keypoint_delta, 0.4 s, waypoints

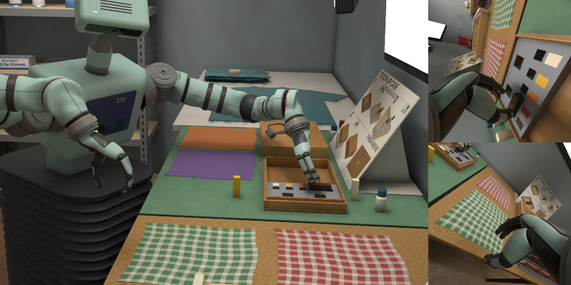R -200 411 1001, 0 100 0, 94 0 -33, 44, tips 13 11 104, 20 67 105, 5 68 105. L 261 485 1267, 49 87 -6, 13 0 99, 32, tips 13 -17 104, 20 -62 105, 5 -62 105. Base. Camera 553, 0 30 95, 100 -1 0

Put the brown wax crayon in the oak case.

R500500500496500501504500499t500500500i500500500m500500500 L499526500500499496502500505t500499500i501501500m500500500 B500500500
